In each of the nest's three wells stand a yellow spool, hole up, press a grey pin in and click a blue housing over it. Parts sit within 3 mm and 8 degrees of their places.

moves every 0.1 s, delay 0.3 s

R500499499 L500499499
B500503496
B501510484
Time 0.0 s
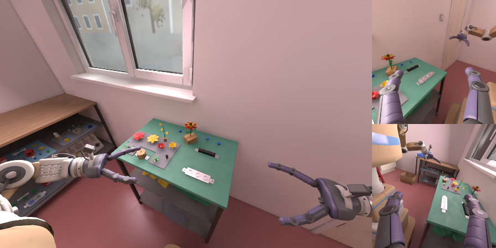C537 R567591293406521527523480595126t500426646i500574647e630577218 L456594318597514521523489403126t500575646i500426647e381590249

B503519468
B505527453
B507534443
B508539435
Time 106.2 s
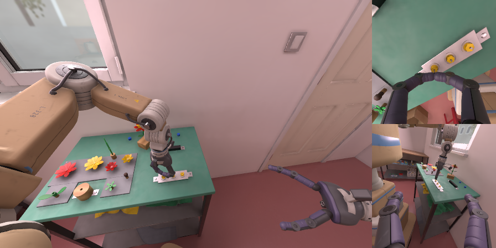C537 R566591291406521527523481595126t500426646i500574647e628580216 L476625325495600498590503457000t500507630i500495631e432528325

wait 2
L498499500
L498500499
hold
L499499498
L499499498
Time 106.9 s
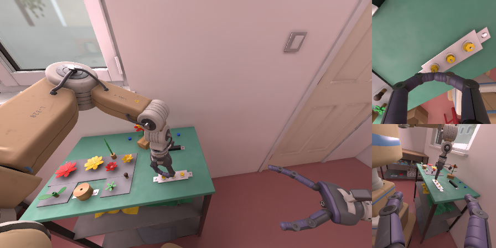C537 R566591291406521527523481595126t500426646i500574647e628580216 L475625325496600498590503457000t500507630i500495631e432528325

hold
L500500499
hold
L500500500
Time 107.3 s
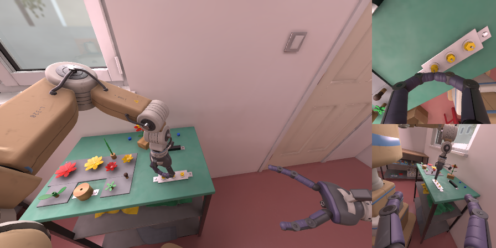C537 R566591291406521527523481595126t500426646i500574647e628580216 L475625325496600498590503457000t500507630i500495631e432528325

hold
hold
L499500500
hold
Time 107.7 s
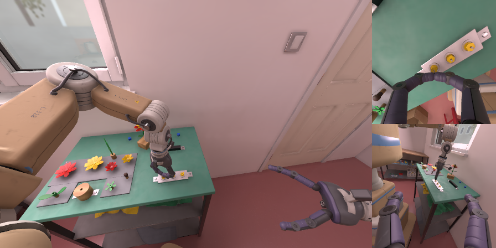C537 R566591291406521527523481595126t500426646i500574647e628580216 L475625325496600498590503457000t500507630i500495631e432528325

L499499499
hold
hold
Lt500495497i500508495
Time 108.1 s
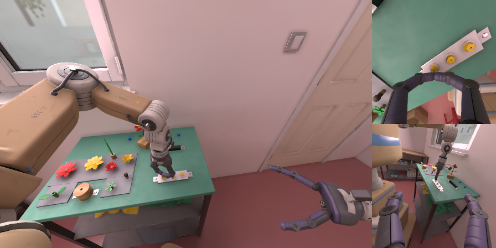C537 R566591291406521527523481595126t500426646i500574647e628580216 L476626325495600498590503457000t500507630i500495631e433528325

Lt500498499i500503498
Lt500501500i500499500
Lt500504500i500497500
Lt500506500i500494500
L499499499t500507500i500491500
hold
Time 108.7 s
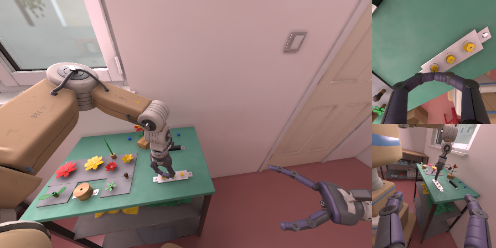C537 R566591291406521527523481595126t500426646i500574647e628580216 L476626325496600498590503457000t500507630i500495631e433528325

hold
hold
hold
hold
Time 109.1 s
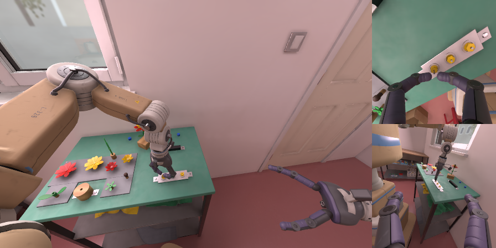C537 R566591291406521527523481595126t500426646i500574647e628580216 L475626325496600498590503457011t500515630i500487631e432528325

hold
L499499499500499499500
L499497500505498496500
L500495501509497493500
L500495500506498495500
L499497500502500498500
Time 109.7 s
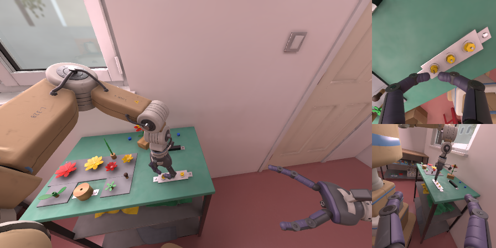C537 R566591291406521527523481595126t500426646i500574647e628580216 L475626325497600499591502458014t500515630i500485631e432528325

hold
hold
L499499499
hold
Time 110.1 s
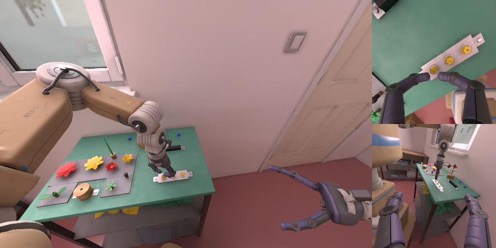C537 R566591291406521527523481595126t500426646i500574647e628580216 L476624326503600506592500460014t500515630i500485631e428528325

hold
Lt500494500i500506500
hold
Lt500494500
Lt500496499i500506499
Lt500497500i500506500
Lt500497500i500505500
Lt500501500i500501499
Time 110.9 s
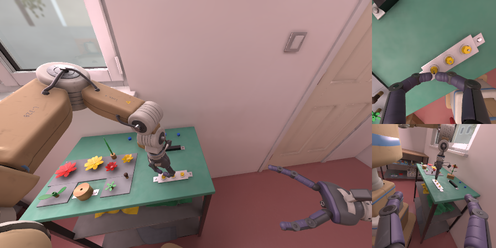C537 R566591291406521527523481595126t500426646i500574647e628580216 L476624326503600506592500460003t500510630i500490631e428528325

Lt500498498i500504497
L500500500
L500501500t500496498i500507497
L499502499t500498499i500504498
L499502499
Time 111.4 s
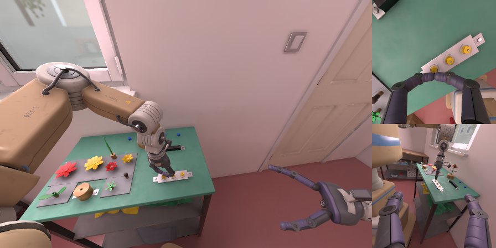C537 R566591291406521527523481595126t500426646i500574647e628580216 L476624326503600506592500460000t500508630i500494631e428528325

L499502498t500498499
L499503498t500496498i500505497
L498503499t500493496i500511494
L499503499t500490494i500515490
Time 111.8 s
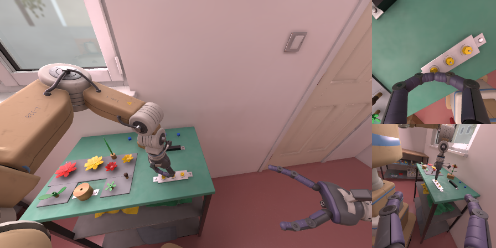C537 R566591291406521527523481595126t500426646i500574647e628580216 L476626326503600506592500460000t500508630i500495630e428528325

L499504499i500515491
L499504499
L499503499
Lt500491495
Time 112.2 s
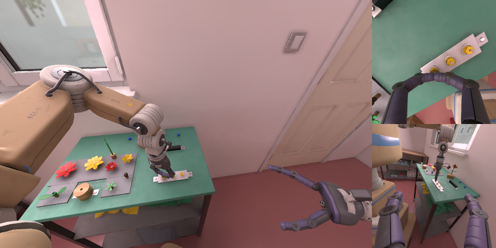C537 R566591291406521527523481595126t500426646i500574647e628580216 L476627326503600506592500460000t500507629i500495630e428529325

hold
hold
L499494501t500493496i500512493
L500486504t500502499i500501497
L502480516502499499500t500512500i500488500
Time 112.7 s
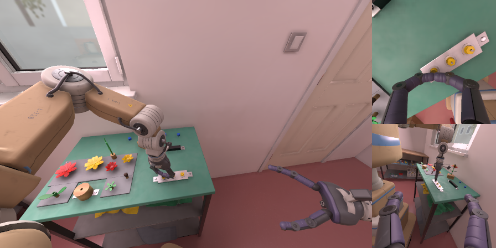C537 R566591291406521527523481595126t500426646i500574647e628580217 L476627326503600506592500460000t500507629i500495630e428530326

L504478530505498498500t500516502i500483501
L506485541508497497500t500513502
L508492550511497496500t500506501
L508498552512497496500i500496500
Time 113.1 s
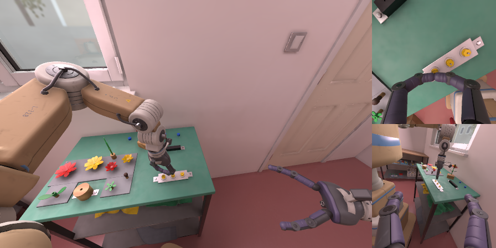C537 R566591291406521527523481595126t500426646i500574647e628580216 L476622329503600507592500460000t500510629i500494629e427527325

L508499553512497496500e509505502
L508499553511497496500e510505502
L509499554512497496500e513509503
L509500554512497496500e515511503
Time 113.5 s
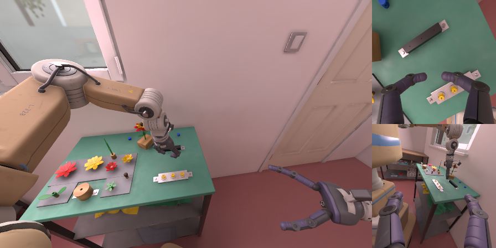C537 R566591291406521528524481595126t500426646i500574647e628580216 L480619350507598521594501465027t500522631i500479631e428526325

L508500551512497496500
L507501546511497496500
L506503538510498496500
L505507529
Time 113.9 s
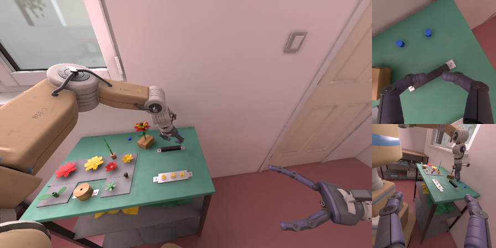C537 R566591291406522528524481595126t500426646i500574647e628580216 L484619373511593536595501469027t500522631i500478631e433529325

L503511520
L502511511
L501508505
L500504501
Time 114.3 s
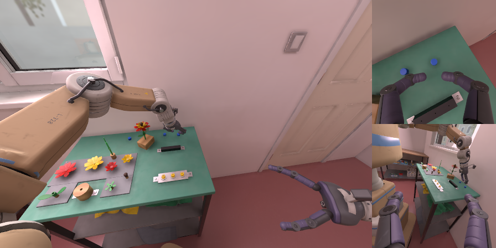C537 R566591291406522528523481595126t500426646i500574647e628580216 L487620391514587547596500472027t500522631i500478631e438535326

hold
hold
hold
hold
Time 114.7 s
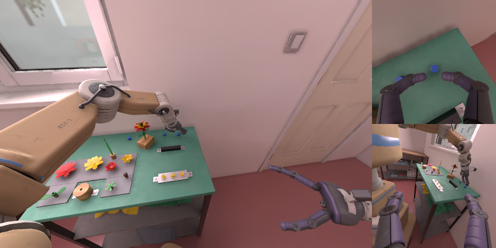C537 R566591291406521527523481595126t500426646i500574647e628580216 L488624394514587548596500472027t500522631i500478631e442539326

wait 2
L500505502
L501511505501499500500e509517499
L502515507e513523499
L502515507e515519497
L501511504
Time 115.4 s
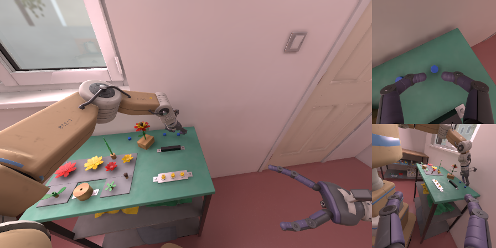C537 R566591291406521527523481595126t500426646i500574647e628580216 L488625395514587548596500472027t500522631i500478631e442539326

L500506502
L499502500
hold
Lt500501500
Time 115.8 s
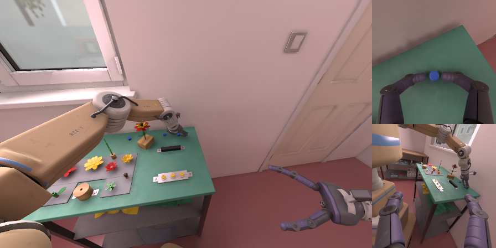C537 R566591291406521527523481595126t500426646i500574647e628580216 L489632398513587548596500473027t500522631i500478631e447547326

hold
hold
hold
L499499498
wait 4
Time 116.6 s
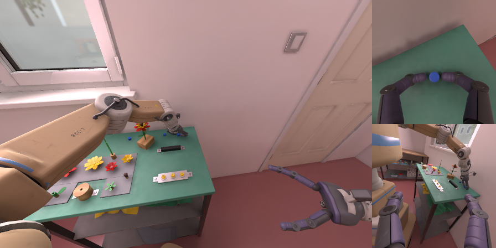C537 R566591291406521527523481595126t500426646i500574647e628580216 L489633398514586549596500473028t500522630i500478631e447547326

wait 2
Lt500495500i500505500
hold
Li500505500
Lt500497500i500505500
Li500505500
Lt500498500i500505500
Lt500501499i500501499
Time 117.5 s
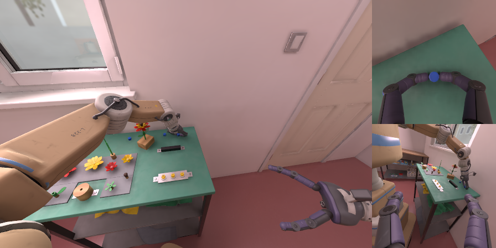C537 R566591291406521527523481595126t500426646i500574647e628580216 L489633398513586549596500473018t500518630i500483630e447547326

Lt500500499i500503498
Li500502498
Lt500497499i500503499
hold
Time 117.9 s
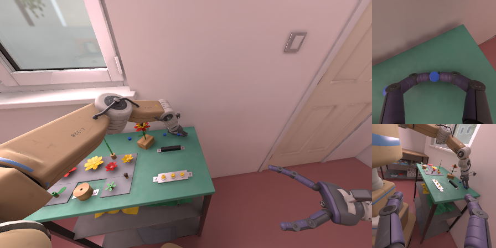C537 R566591291406521527523481595126t500426646i500574647e628580216 L489633398513586549596500473016t500518630i500485631e447547326

hold
L498491497
L498481495t500499500
L499470486
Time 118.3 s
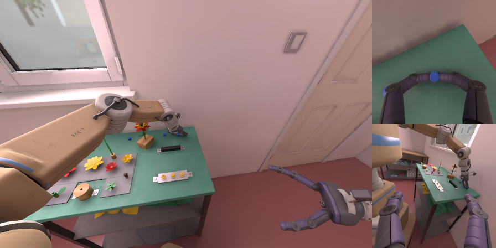C537 R566591291406521527523481595126t500426646i500574647e628580216 L489633398513586549596500473015t500517629i500485630e447547326

L500466475500501500500
L501471462500504500500
L501482452499508500500
L502490447499509500500
